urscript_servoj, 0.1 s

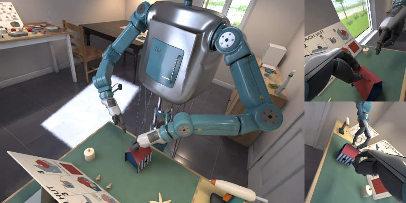R joints 31 24 -57 92 63 -51 -32, 378 1 123, -2 16 -99, 25 96 15, 0, tips 33 78 94, 29 110 121, 5 40 64. L joints 14 53 -48 113 36 -36 43, 377 171 136, -5 -37 -93, -96 26 -5, 19, tips 15 -30 125, 23 -64 125, 6 -63 124. Torso joints 501. Base. Camera 693 453 687, -62 -51 -59, -71 69 14
servoj([0.5399, 0.4191, -0.9967, 1.6099, 1.0977, -0.8824, -0.5579]) # right
rq_move(255) # right
set_thumb([0.033, 0.078, 0.094]) # right
set_index([0.029, 0.110, 0.121]) # right
set_middle([0.005, 0.040, 0.064]) # right
servoj([0.2466, 0.9263, -0.8316, 1.9720, 0.6336, -0.6335, 0.7571]) # left
rq_move(205) # left
set_thumb([0.015, -0.030, 0.125]) # left
set_index([0.023, -0.064, 0.125]) # left
set_middle([0.006, -0.063, 0.124]) # left
set_torso([0.501])
set_base([0.000, 0.000, 0.0000])

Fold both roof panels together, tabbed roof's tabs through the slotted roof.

set_thumb([0.033, 0.078, 0.095]) # right
set_index([0.029, 0.111, 0.121]) # right
servoj([0.2465, 0.9244, -0.8334, 1.9690, 0.6338, -0.6334, 0.7559]) # left
rq_move(201) # left
set_middle([0.006, -0.065, 0.125]) # left
set_base([-0.001, 0.000, -0.0145])
